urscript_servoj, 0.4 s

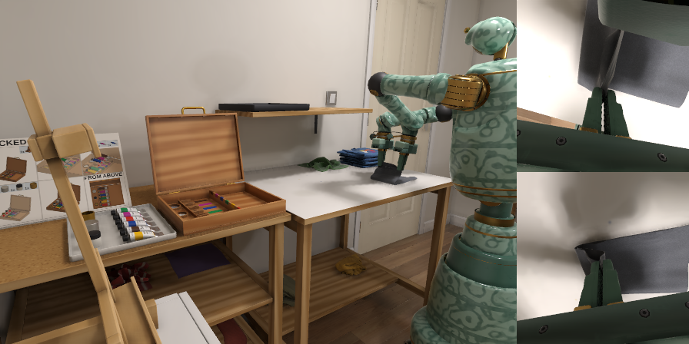R joints 81 3 -90 69 109 -93 -86, 490 48 78, -7 13 -99, -1 -99 -13, 3. L joints 107 6 -126 108 107 -75 121, 382 46 76, 7 15 -99, 0 -99 -15, 5. Torso joints 333. Base. Camera -499 1365 397, 83 -51 -23, -52 -85 0
servoj([1.4058, 0.0574, -1.5649, 1.2085, 1.9068, -1.6294, -1.5046]) # right
rq_move(248) # right
servoj([1.8708, 0.1055, -2.1931, 1.8879, 1.8750, -1.3003, 2.1145]) # left
rq_move(243) # left
set_torso([0.333])
set_base([0.000, 0.000, 0.0000])

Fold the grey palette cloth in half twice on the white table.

servoj([1.4060, 0.0507, -1.5654, 1.2015, 1.9070, -1.6304, -1.5046]) # right
rq_move(255) # right
servoj([1.8710, 0.1122, -2.1942, 1.8934, 1.8698, -1.2976, 2.1136]) # left
rq_move(244) # left
set_base([0.000, -0.075, -0.0013])
